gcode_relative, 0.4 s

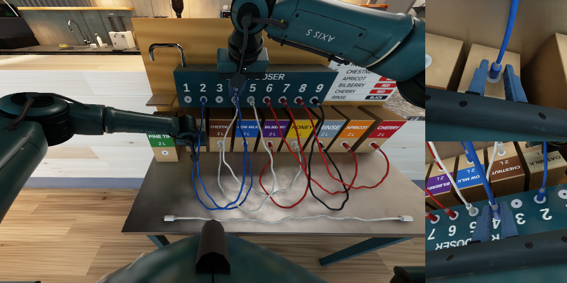R 527 -67 1137, 50 -1 -87, 1 100 -1, 14. L 582 81 865, 52 0 -86, 0 100 0, 26. Base. Head 0 41. Camera 113 0 1303, 75 0 -66, 0 -100 0

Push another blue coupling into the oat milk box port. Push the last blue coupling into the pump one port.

T1 G91 G1 X0.1 Y0.5 Z-0.1 A0.0 B0.0 C0.0 S0.0
T2 G91 G1 X-29.9 Y-0.7 Z36.2
